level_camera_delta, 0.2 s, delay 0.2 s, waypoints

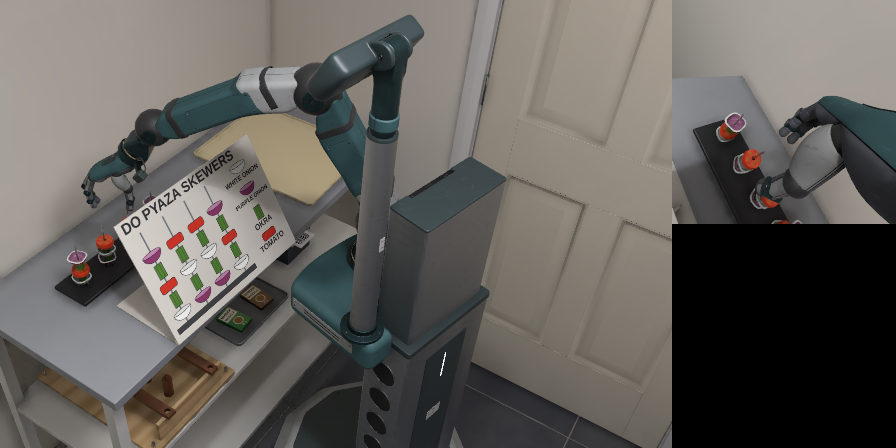R -438 1131 1325, 0 100 0, -99 0 14, 63, tips 15 8 124, 21 86 126, 4 85 125. Base. Camera 1345, 3 66 75, 100 -5 0

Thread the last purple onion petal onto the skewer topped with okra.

done
